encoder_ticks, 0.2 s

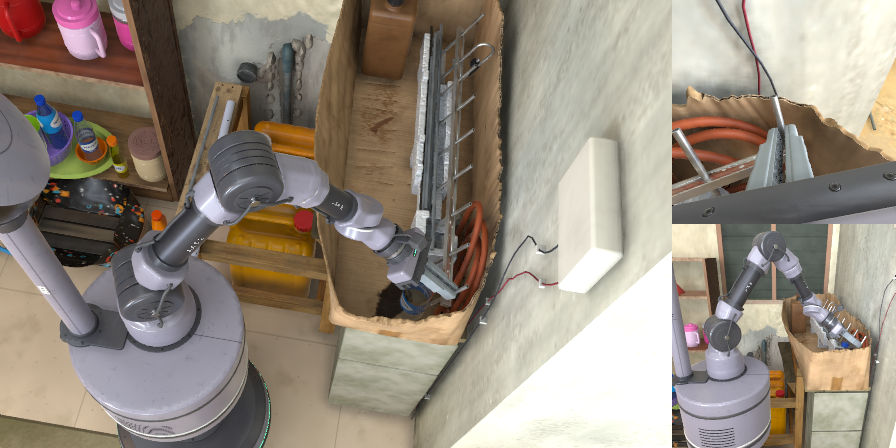R joints 63 28 119 -120 39 124, 163 -561 460, -18 -79 -59, -98 17 8, 6. Torso joints 68. Camera -432 -326 1765, 47 1 -88, 15 -99 7
2765,2363,3398,679,2491,3464,6,68

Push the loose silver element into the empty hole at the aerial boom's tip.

2764,2366,3401,671,2494,3473,0,68
